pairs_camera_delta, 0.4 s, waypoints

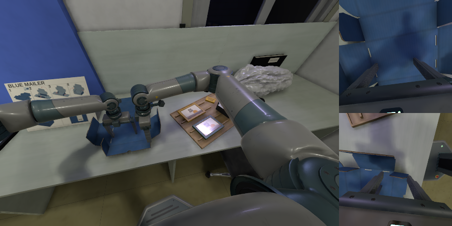R -116 112 635, 0 70 71, 17 70 -69, 86. L -280 128 707, 0 70 72, 98 -13 12, 128. Base. Head -20 46. Camera 611, 0 -70 -72

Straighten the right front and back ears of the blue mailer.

R: position x=-14 y=-45 z=+33 rotation rx=+0.7 ry=+0.0 rz=+0.1 grip=-1 | L: position x=-1 y=+11 z=+9 rotation rx=-0.1 ry=+0.3 rz=+0.4 grip=+1 | base forward=+0 left=+0 turn_left=+0.0
